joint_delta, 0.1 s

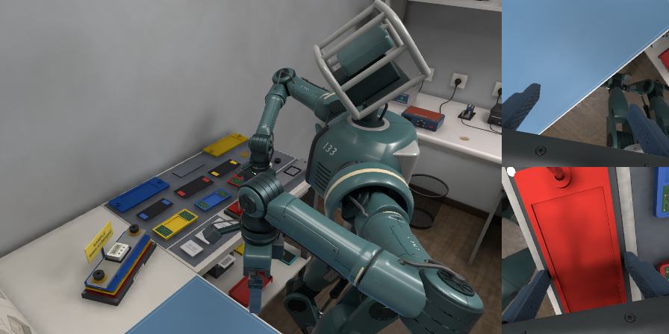R joints 98 58 -124 134 -107 67 23, 304 -215 29, 1 1 -100, 82 -57 0, 95. L joints 34 105 -12 130 -66 98 -144, 274 370 260, 0 0 -100, 0 -100 0, 110. Torso joints 418. Base. Camera 254 886 849, 6 -84 -54, -100 -8 2

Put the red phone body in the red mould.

R505502503503505504499506 L501500499500500500500500
